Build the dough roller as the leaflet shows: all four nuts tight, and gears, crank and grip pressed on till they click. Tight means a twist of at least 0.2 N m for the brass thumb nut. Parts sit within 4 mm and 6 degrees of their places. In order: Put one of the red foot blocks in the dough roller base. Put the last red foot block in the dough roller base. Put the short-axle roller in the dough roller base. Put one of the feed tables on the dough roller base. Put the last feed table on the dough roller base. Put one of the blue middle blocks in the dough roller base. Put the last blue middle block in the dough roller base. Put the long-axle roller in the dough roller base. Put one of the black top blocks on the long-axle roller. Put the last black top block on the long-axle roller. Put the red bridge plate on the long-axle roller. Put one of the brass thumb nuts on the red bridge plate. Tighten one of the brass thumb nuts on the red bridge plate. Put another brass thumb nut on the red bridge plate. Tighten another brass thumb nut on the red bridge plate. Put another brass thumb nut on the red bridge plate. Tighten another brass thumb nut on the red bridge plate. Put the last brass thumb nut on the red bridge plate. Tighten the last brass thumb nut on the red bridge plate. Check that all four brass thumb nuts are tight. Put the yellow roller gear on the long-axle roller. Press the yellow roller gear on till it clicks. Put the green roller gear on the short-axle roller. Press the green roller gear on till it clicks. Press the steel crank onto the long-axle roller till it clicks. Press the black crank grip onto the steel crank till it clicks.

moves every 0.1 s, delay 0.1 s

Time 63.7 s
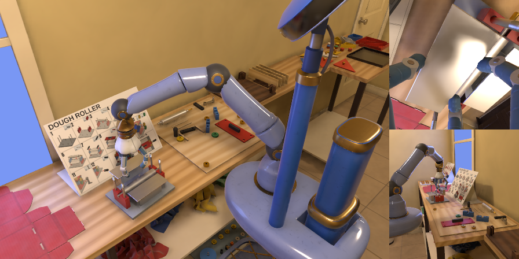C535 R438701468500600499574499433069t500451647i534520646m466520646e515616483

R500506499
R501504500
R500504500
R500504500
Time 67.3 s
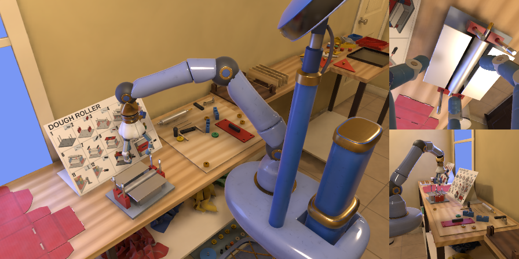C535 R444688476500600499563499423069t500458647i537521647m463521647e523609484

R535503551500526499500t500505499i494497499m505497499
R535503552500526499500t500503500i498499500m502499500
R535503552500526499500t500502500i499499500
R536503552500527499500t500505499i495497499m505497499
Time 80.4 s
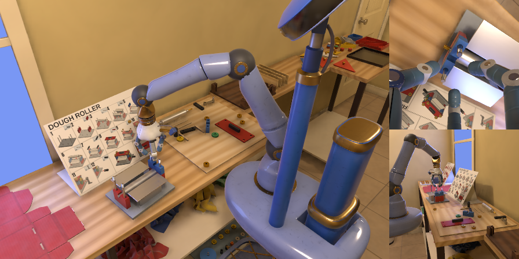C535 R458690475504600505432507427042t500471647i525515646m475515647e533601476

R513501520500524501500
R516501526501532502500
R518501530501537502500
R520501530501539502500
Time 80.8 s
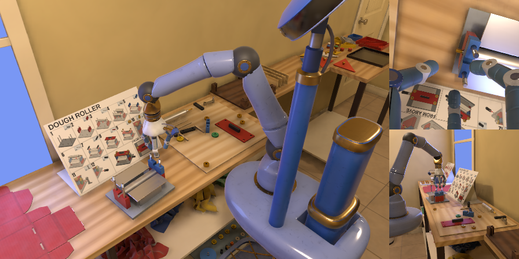C535 R463690483504600505411505454046t500469647i527516646m473516647e537598476

R520502531501540502500
R520502531501540502500
R520502532501540502500
R519502531500539502500
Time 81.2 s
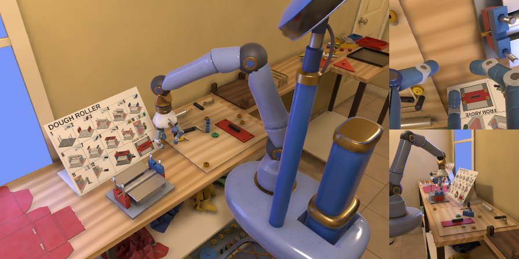C535 R471691497503600504401502512046t500469647i527516646m473516647e542596477

R520504531500540501500
R520504531501539501500
R520505531501539501500
R520505531501540502500
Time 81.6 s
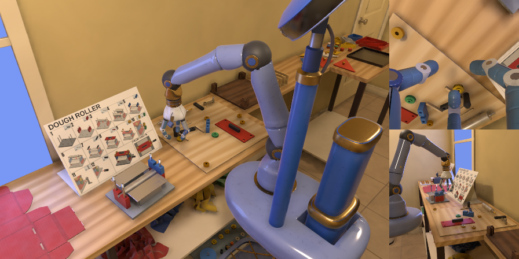C535 R479693510503600503424500565046t500469647i527516646m473516647e546595478

R520506531501540502500
R520506531500539501500
R520507531500540501500
R519508531501539501500
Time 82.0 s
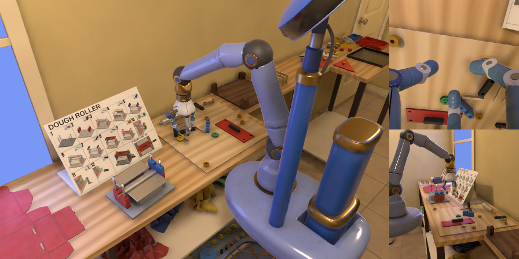C535 R488695524502600502474499597046t500469647i527516646m473516647e547595481

R520509531501540501500
R520510532500540501500e492505507
R519510531500539501500
R519511531501539501500
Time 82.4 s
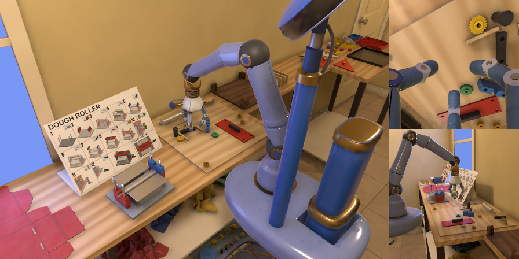C535 R496699537501600501533499594046t500469647i527516646m473516647e544597485

R520512531501539501500
R520512531500540501500
R520512531500540501500
R520512530500539501500
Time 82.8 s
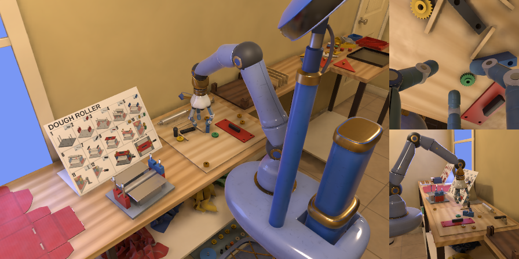C535 R504704551501600500580499560046t500469647i527516646m473516647e540600490

R519511529500537500500
R517510526500533500500
R512507520501525500500
R508504513501516500500
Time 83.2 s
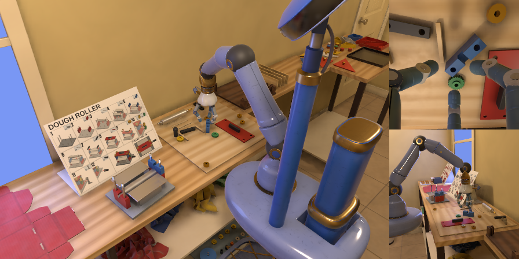C535 R512709563500600499600500509046t500469647i527516646m473516647e536605497

R504502506501508500500
hold
hold
hold
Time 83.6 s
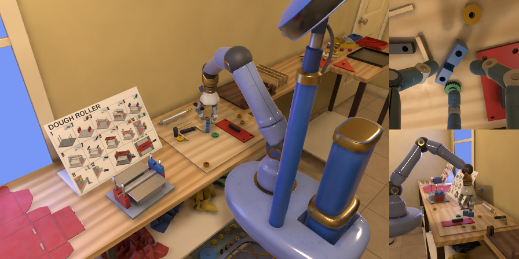C535 R514710567500600500600500493046t500469647i527516646m473516647e535607499

R500507499
R500515499499499500500
R500520499
R500520500
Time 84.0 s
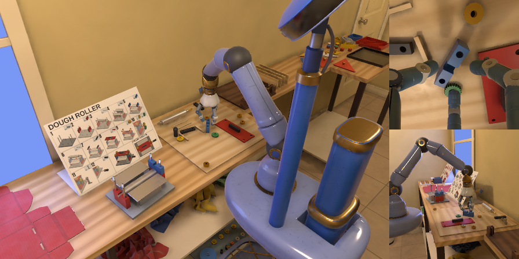C535 R514713566500600500600500494046t500469647i527516646m473516647e534608500

R500516499
R500512499
R500507500
hold
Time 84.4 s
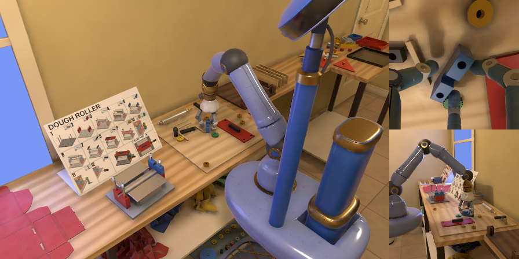C535 R514721566500600499600500494046t500469647i527516646m473516647e532611503

hold
Rt500503500i498499500m502498500
Rt500508500i494496500m507496500
Rt500512500i491494500m510494500
Rt500503500i498499500m502499500
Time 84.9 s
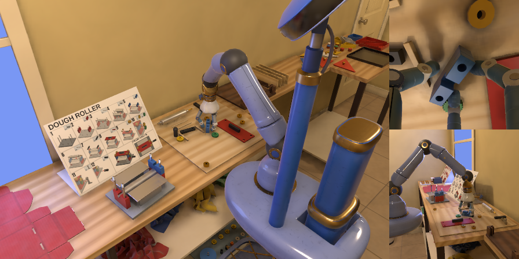C535 R514721566500600499600500494041t500472647i525514646m475514647e532611503

Rt500504498i494497498m506496497
Rt500509496i488493495m512493494
Rt500514495i483490492m517490492
Ri487492494m513492494
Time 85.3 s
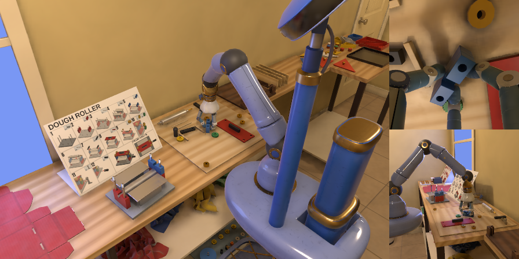C535 R514721566500600499600500494024t500479645i517510645m484510644e532611503

R500498500t500512495
R500491500i496493497m505493497
R500484500t500513494m504492497
R500480500m503492497
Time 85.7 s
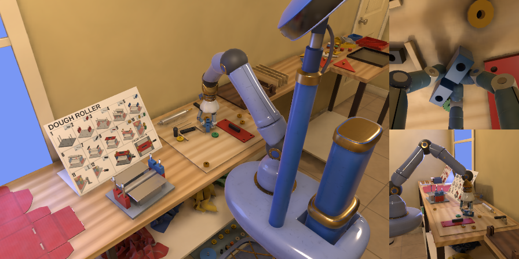C535 R514720566500600499600500494014t500480646i509509642m492509642e532610502

R500480500
R500488500i498492497m503491497
hold
R500499500
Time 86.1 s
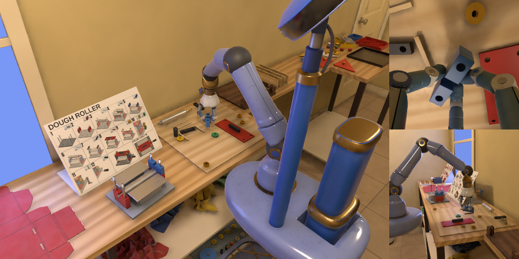C535 R514713566500600500600500494014t500480646i509509642m492509643e534608500

hold
R500498499i498491498m502490497
R498488497500499501500
R494477492500498501500
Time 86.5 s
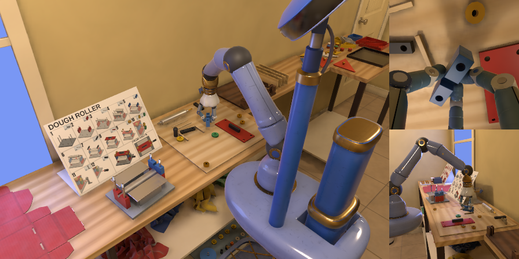C535 R514712566500600499600500495014t500480646i509509643m492509643e534608500

R485473478500496500500
R475475465499493500500
R469479456499491500500i499491497m501490497
R467483453499490500500
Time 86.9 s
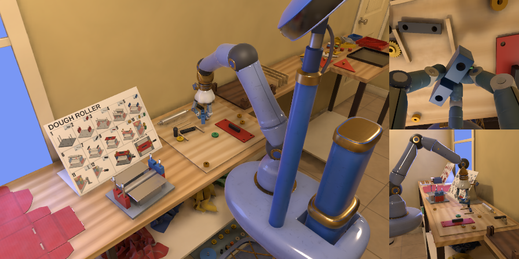C535 R506701555499600499600501502014t500480646i509508643m491508643e538602491

R465486451499489501500
R465486451499489501500t500512495i495494496m506494496
R466486451498490500500
R465487451498490500500
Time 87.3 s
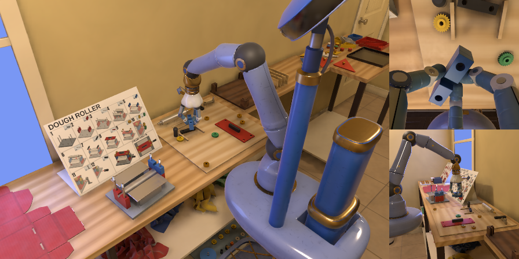C535 R494695537499600499599501516014t500479646i509508643m491508643e541597480

R465488451499490501500
R465489451499489501500
R465490451499489501500
R465492451498490501500
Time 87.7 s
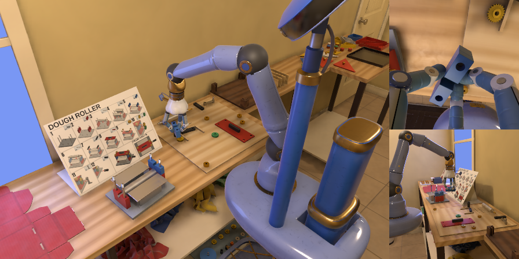C535 R477690513499600498594502533013t500480646i508509642m492509643e542596474

R465492450498490501500m504492496
R465494450499490501500
R464496451499489502500
R465497451499489502500
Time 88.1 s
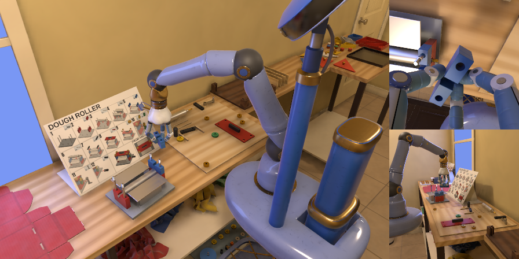C535 R462687491498600496588503547013t500480646i508509642m493509642e537598468

R465497450499489501500
R465498450499490501500
R465499451499490502500
R465499451499490502500
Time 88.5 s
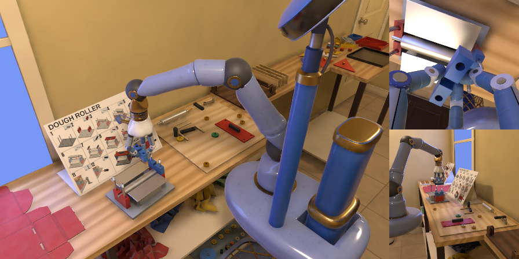C535 R447686469498600495580505560013t500480646i508509642m493509642e529603463

R466499453499490502500
R470500457499491502500
R478505469499493501500
R486509480500496501500i497493497m503492497
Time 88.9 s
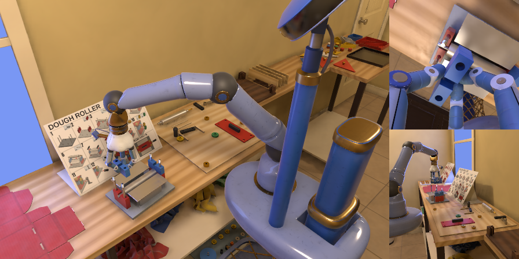C535 R434686450497600494570506571013t500480646i508509642m493509642e518611457

R493507491500498501500
hold
R500499501499500501500
hold
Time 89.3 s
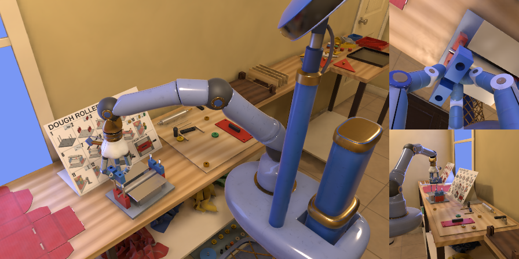C535 R432688446497600494568507573013t500479646i508508642m492509642e514615455

hold
R501500500500500501500
R501502500500500502500t500513494m502491496
R501503500
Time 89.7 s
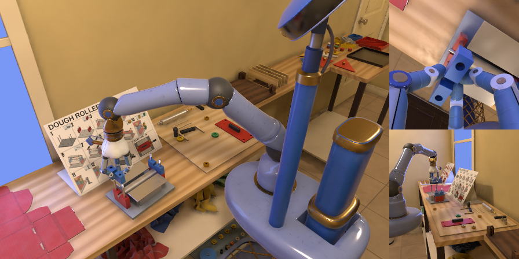C535 R432689446495600493568508573013t500479646i508508642m492509642e515614455

R501504500
R500504500i496494497m505493497
R500504500
R500505500
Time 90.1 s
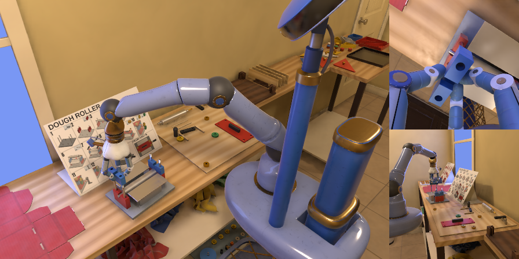C535 R432690446494600493568509573013t500480646i508509642m492509642e516614455

R500506500
R501507500
R501508501
R500508500
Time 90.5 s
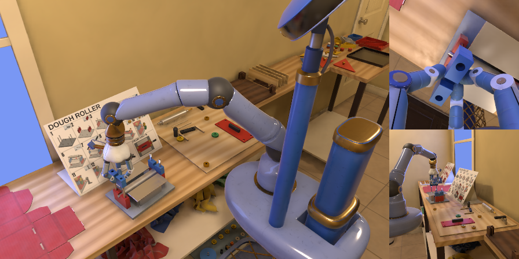C535 R432693446495600493568509573013t500480646i508509642m493509643e515614455

R500507500
R500505500
hold
hold
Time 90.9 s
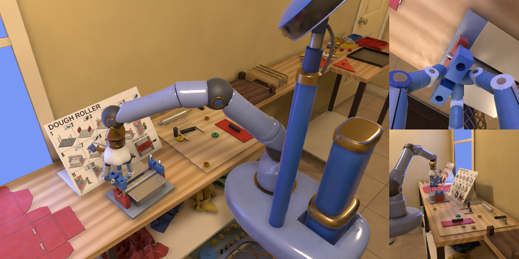C535 R432696446495600493568509573013t500480646i508509642m493509643e515615455

hold
hold
R500506500
R500513500
R500519500
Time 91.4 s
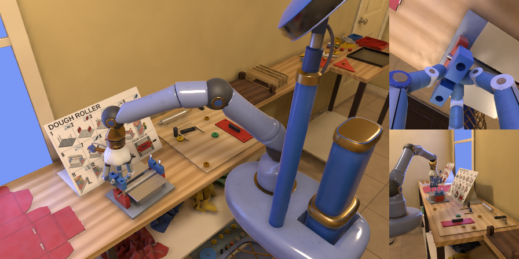C535 R432697446494600493568509573013t500480646i508509642m493509643e514615455

R501521500
R501518501
R500512500
R500506500
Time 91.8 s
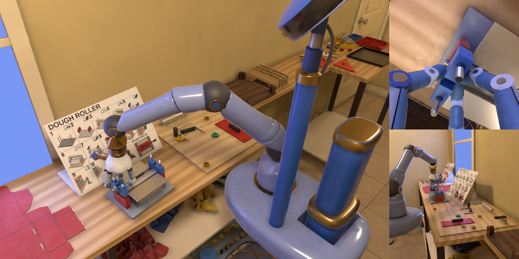C535 R432705446495600493568509573013t500480646i508509642m493509643e513617454

hold
Rt500512495m504492495
hold
Rt500509496i497495497m503494497
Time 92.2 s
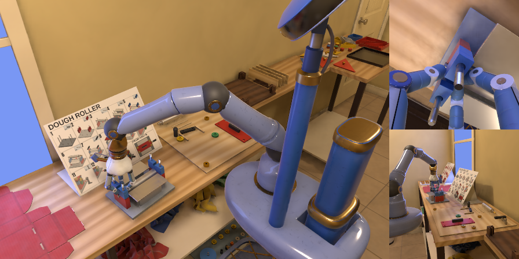C535 R432707446494600493568509573013t500480646i508509642m493509643e512617454

R501500501t500503499i499498500m501498500
Rt500499500i501500500m500500501
R502500502i501501500m499501500
R502500503t500499499i502501500m498501500
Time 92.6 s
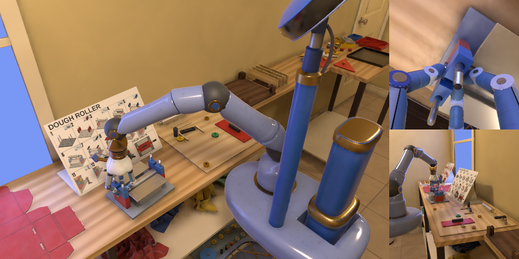C535 R432707446494600493568509573014t500478646i508509643m493509643e512617454

R503500503t500499499i503502500m497502500
R503499503t500496499i507503501m491504501
R502499503t500494499i511504502m484506503
Rt500495499i511503503m487504503
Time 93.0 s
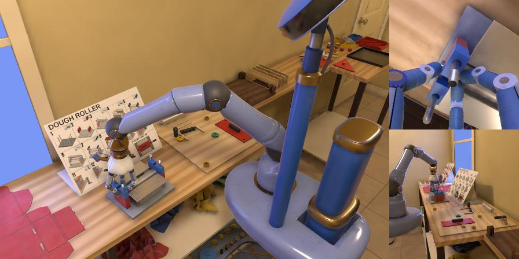C535 R433707447494600493568509573023t500473647i512511643m490511643e513616455

R500498500t500496500i509502503m491502503
R499494498t500500501
R498481498t500502501i503501501m498500501
R498468498t500503500
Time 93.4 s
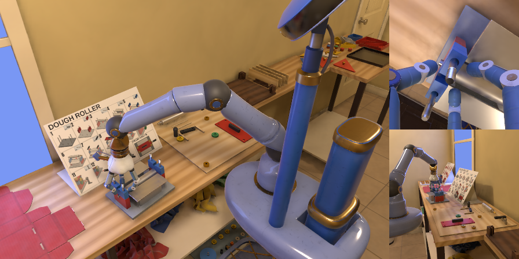C535 R433706447494600493568509573042t500468646i523514646m476515646e513616455

R499462498t500502500m499500500
R499464499i501500500
R500477499
hold
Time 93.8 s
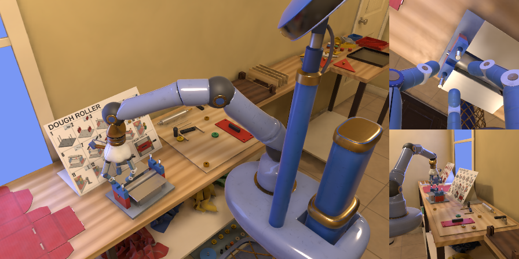C535 R432692447494600493568509573042t500471646i524514646m475515646e516613455

R500499500
hold
R501500502t500497500i503502500m497502500
R504499510500497501500t500491500i508505500m492504500
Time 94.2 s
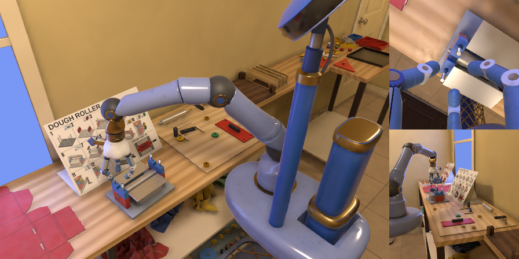C535 R432690447494600493568509573042t500471647i525514646m475515646e516613455

R508497522501493501500t500490500i509505500m491505500
R514495537501488501500
R517495548502485500500
R520494555503483500500
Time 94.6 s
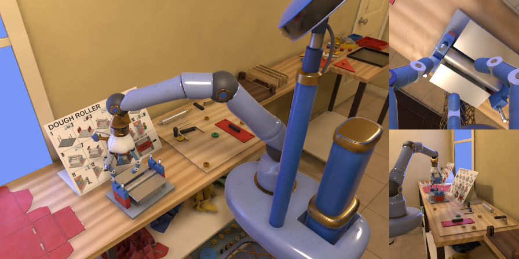C535 R435689456494600494561509579061t500461647i533519646m467519647e519610459

R521494557503482500500
R522493559503481500500
R521493559503481500500
R521493558503481500500
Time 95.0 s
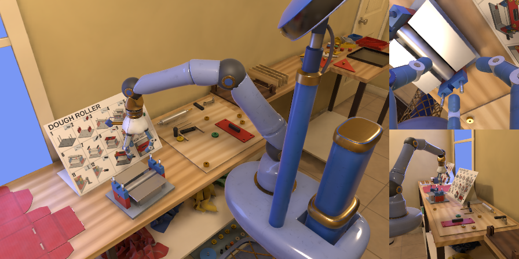C535 R444686480494600496537506592063t500460647i534520646m466520646e526605469

R521493558503482500500
R521493558503482500500
R521494559503481499500
R520497558503481499500
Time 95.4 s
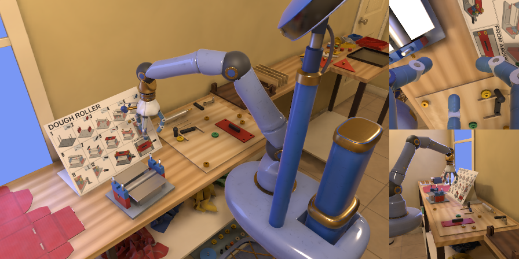C535 R452683505494600498511503599063t500460647i534520646m466520646e530603478

R519500560503482499500
R518504559502482499500
R516509558502483500500
R513514559503483500500
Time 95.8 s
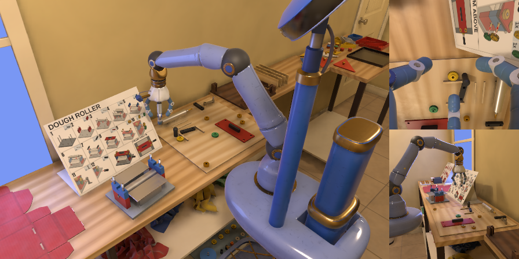C535 R460683531496600499483500599063t500460647i534520646m466520646e531605488

R511518559503483500500
R509524556503485499500
R507528554503486499500
R505531554502486500500
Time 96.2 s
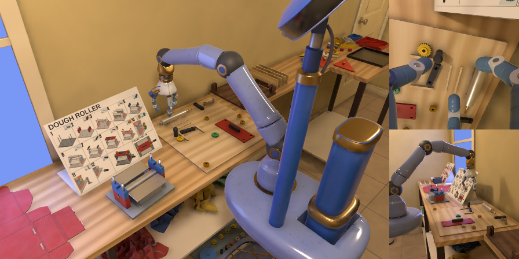C535 R465691556496600501460498592063t500460647i534520646m466520646e528613502

R504532552502486500500
R504531549503487500500
R503529544503489500500
R501522533502492500500
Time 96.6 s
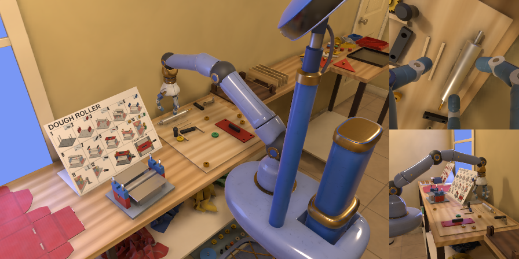C535 R467704578497600502442496581063t500460647i534520646m466520646e524630517

R500515522501494500500
R500507510
hold
hold
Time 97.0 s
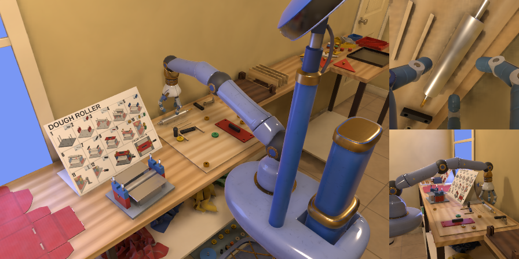C535 R468711588497600503435496576063t500460647i534520646m466520646e523643525

hold
hold
R500508500501500500500
R500516501
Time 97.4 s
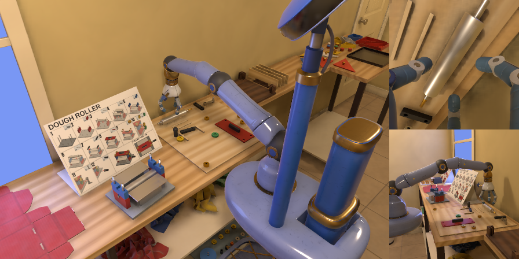C535 R468711588497600504435495576063t500460647i534520646m466520646e523642525

R500519501
R500519500
R500516500
R500513500
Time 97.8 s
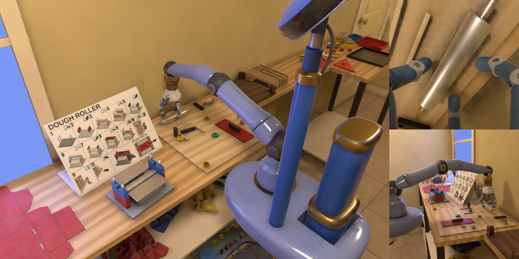C535 R468719589497600504435495576063t500460647i534520646m466520646e522644525

R500508500
hold
hold
Rt500505500i495498500m505497500
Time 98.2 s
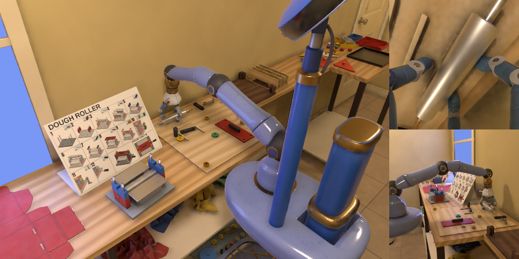C535 R467722589497600504435495576063t500460647i534520646m466520646e522645525

Rt500511500i491495500m510495500
Rt500512500i490494500m510494500
Rt500502499i497498499m503498499
Rt500504498i494497498m506497498
